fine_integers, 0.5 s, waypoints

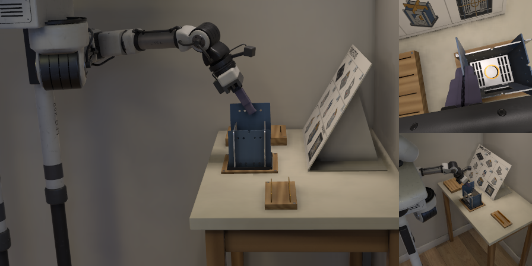R 629 293 137, 50 6 -86, 11 -99 0, 2. Base. Camera 893 -1410 495, -23 95 -24, 97 22 -5
62853,29264,13739,-29962,-1697,-8177,168,0,0,0

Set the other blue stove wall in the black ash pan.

62799,29121,9800,-29929,-1891,-8091,0,0,-25,-2
